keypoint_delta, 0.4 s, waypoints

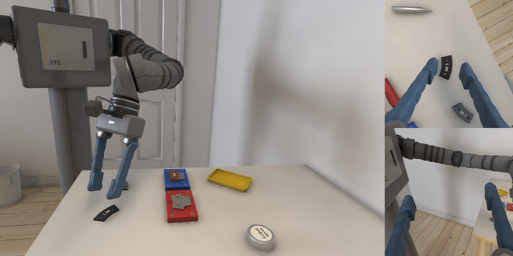R -522 1 583, 81 7 58, 59 -10 -80, 124. L -174 264 422, -17 93 -33, -88 0 47, 40. Camera 328, 1 28 96, 100 -5 0

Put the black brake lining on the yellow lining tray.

R500500500 L489536478527512528514512538
